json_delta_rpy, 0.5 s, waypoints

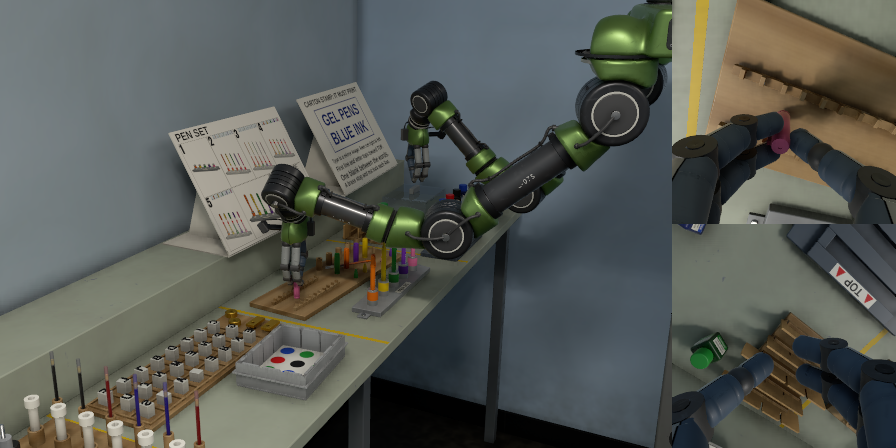R 644 -277 1024, 0 0 -100, -69 72 0, 14, tips 0 -16 146, 12 15 147, -12 16 147. L 700 308 915, 0 0 -100, 17 -99 0, 3, tips 0 12 145, 12 -9 147, -12 -9 147. Base. Camera -95 1711 1545, 42 -85 -30, -90 -44 0

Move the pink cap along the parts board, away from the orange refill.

{"right": {"position": {"x": -0.1, "y": 0.1, "z": 0.0}, "grip": 0.12, "thumb": {"thumb_x": 0.0, "thumb_y": -0.1, "thumb_z": 0.2}, "index": {"index_x": 0.0, "index_y": 0.7, "index_z": 0.0}, "middle": {"middle_x": 0.0, "middle_y": -0.4, "middle_z": 0.0}}, "left": {"position": {"x": 0.0, "y": -1.2, "z": -3.9}, "rotation": {"roll": 0.0, "pitch": -0.2, "yaw": 0.0}, "grip": 0.00, "thumb": {"thumb_x": 0.0, "thumb_y": -2.8, "thumb_z": -0.9}, "index": {"index_x": 0.0, "index_y": 2.0, "index_z": -0.9}, "middle": {"middle_x": 0.0, "middle_y": 1.4, "middle_z": -1.1}}}
